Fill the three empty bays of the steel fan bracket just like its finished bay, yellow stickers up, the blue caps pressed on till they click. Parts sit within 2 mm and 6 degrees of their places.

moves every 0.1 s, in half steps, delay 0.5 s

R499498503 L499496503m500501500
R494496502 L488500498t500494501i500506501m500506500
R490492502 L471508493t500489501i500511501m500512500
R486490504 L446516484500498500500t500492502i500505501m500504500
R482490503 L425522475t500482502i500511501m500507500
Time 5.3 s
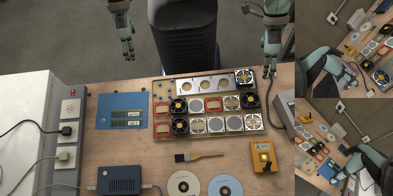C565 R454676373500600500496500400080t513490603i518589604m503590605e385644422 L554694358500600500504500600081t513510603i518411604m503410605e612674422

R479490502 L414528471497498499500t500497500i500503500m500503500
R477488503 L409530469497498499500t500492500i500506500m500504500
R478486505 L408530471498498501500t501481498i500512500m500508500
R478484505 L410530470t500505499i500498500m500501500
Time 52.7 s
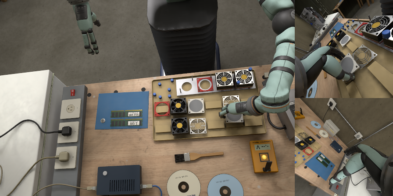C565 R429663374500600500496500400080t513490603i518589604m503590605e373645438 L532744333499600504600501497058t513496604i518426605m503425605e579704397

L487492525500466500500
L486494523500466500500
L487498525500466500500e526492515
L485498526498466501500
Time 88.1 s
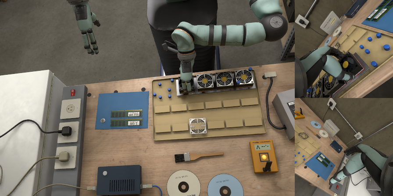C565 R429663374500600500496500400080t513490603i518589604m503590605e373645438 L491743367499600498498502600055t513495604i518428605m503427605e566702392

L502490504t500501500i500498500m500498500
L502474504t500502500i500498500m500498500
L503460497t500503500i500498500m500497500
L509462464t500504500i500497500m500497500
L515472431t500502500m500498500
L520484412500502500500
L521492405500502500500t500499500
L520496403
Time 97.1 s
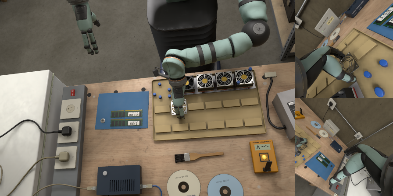C565 R429663374500600500496500400080t513490603i518589604m503590605e373645438 L483750346500600499493501600068t513501604i518420606m503421605e553706392

hold
hold
Lt500496500i500502500m500503500
Lt500494500i500507500m500505500
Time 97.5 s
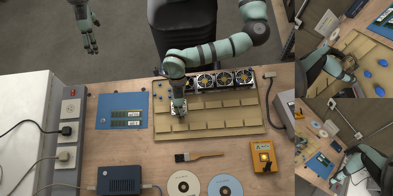C565 R429663374500600500496500400080t513490603i518589604m503590605e373645438 L483750346500600499495501600068t513501604i518420606m503421605e554706392

Lt500494500i500504500
Lt500494500i500504500m500505500
Lt500499500i500504500m500505500
Lt500498500i500500499m500501500
L503494501t500495500i500501500
L503480503t500493500
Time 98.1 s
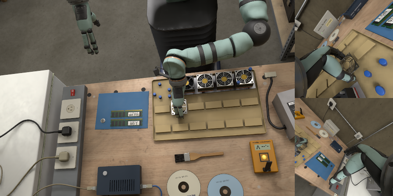C565 R429663374500600500496500400080t513490603i518589604m503590605e373645438 L482750346500600499497501600062t513498604i518423606m503423605e554706392

L502460506m500501500
L505440511t500496500i500503500
L509426522
L519436546
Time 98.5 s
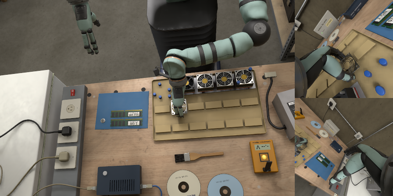C565 R429663374500600500496500400080t513490603i518589604m503590605e373645438 L482750346500600499497501600058t513497604i518426605m503426605e554706392

L530458568502502499500
L534484577
L533504575499502498500
L523518555
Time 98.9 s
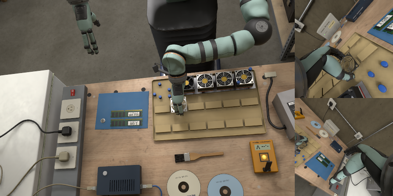C565 R429663374500600500496500400080t513490603i518589604m503590605e373645438 L483742347500600499497501600057t513494604i518425605m503425605e555702391

L513524531
L506516515
hold
L502498504502500499500
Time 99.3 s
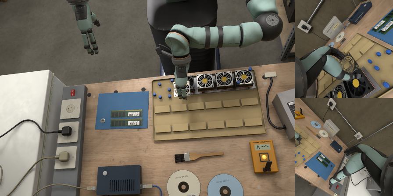C565 R429663374500600500496500400080t513490603i518589604m503590605e373645438 L488733360500600499498501600057t513495604i518425605m503425606e562697390

hold
hold
L501500502498500496500
L501502502499500492500
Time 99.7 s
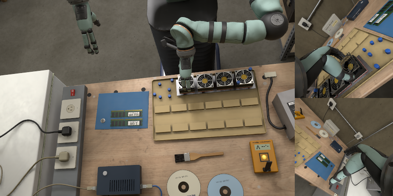C565 R429663374500600500496500400080t513490603i518589604m503590605e373645438 L491737367500600498499502600057t513495604i518425605m503425606e566699391

L499506503
L501510502
L503512503
L503512503
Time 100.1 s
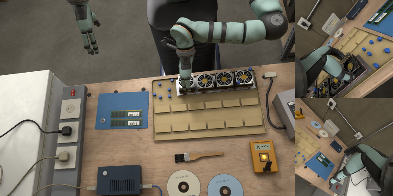C565 R429663374500600500496500400080t513490603i518589604m503590605e373645438 L491738368501600499499501600057t513495604i518425605m503425606e566699391

hold
hold
hold
Lt500498500i500501500
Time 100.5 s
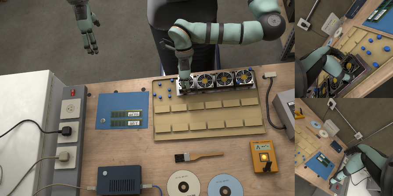C565 R429663374500600500496500400080t513490603i518589604m503590605e373645438 L491740367504600498499502600057t513495604i518425605m503425606e564699391

L503496503t501500500i500500501m500501500
L503494503t500501500i500499500m500499500
L501492502t500502500i500498500m500498500
L501484502t499503500i500498500m500497500
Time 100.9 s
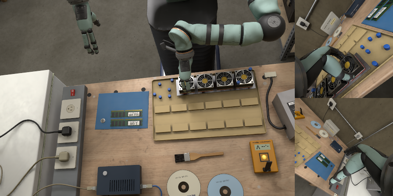C565 R429663374500600500496500400080t513490603i518589604m503590605e373645438 L491741368504600498499502600057t513495604i518426605m503425606e564701391

L503474501t500503500i500497500m500496500
L503470501t500503500i500499500m500499500
L502472504t500502500
L502480504
hold
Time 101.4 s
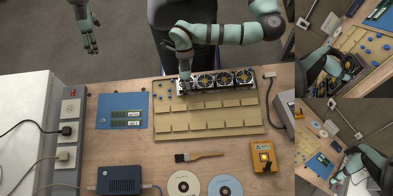C565 R429663374500600500496500400080t513490603i518589604m503590605e373645438 L491741368504600498499502600059t513496604i518424605m503424606e564700391

hold
Lt500499500
hold
Lt499501500i499498500m500505499
